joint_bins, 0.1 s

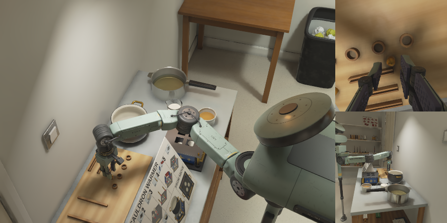R joints 24 99 -86 79 -82 96 -122, 795 159 63, 0 -1 -100, 4 100 -1, 31. Torso joints 609. Base. Camera 46 905 1506, 36 -59 -72, -86 -51 -1

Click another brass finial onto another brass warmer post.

128 128 128 128 128 128 128 66 128 128 128 128
